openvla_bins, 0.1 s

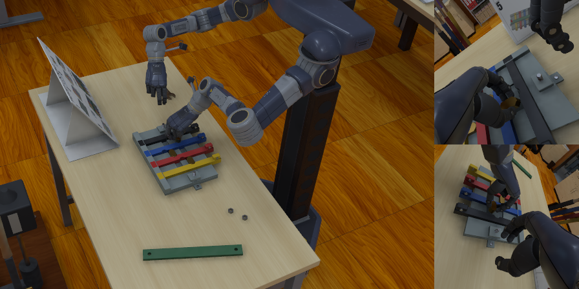R -209 -177 2099, -5 72 69, 10 69 -71, 35, tips 14 22 124, 24 71 125, 7 71 126, -10 40 66, -22 39 59. L -148 -37 2055, -10 65 76, 88 -29 37, 15, tips 15 -31 124, 24 -61 125, 7 -61 125, -10 -43 56, -22 -41 51. Base. Camera 2307, 5 -72 -69

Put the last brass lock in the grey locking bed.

128 128 128 128 128 128 92 128 128 128 128 128 128 128 128 128 128 128 128 128 128 128 128 129 128 128 128 128 1 128 128 128 128 128 128 128 128 128 128 128 128 128 128 128 128 128 128
